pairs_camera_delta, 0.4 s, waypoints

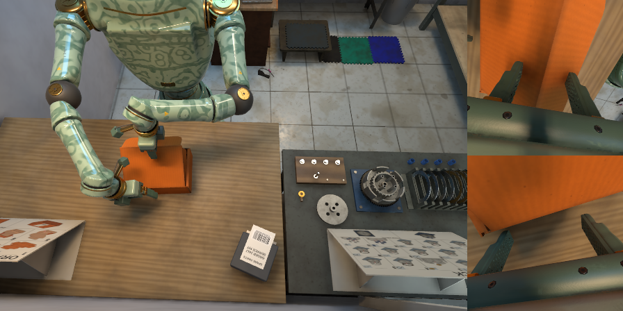R -317 142 954, 28 34 90, 96 -14 -24, 96. L -265 -30 930, -9 41 91, -5 -91 41, 60. Base. Camera 984, -1 -41 -91

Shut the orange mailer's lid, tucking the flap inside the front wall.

R: position x=+4 y=-3 z=+4 rotation rx=+0.0 ry=+0.0 rz=+0.1 | L: position x=+1 y=+1 z=+1 rotation rx=-2.3 ry=+0.3 rz=+0.5 grip=-1 | base forward=+0 left=+0 turn_left=+0.1
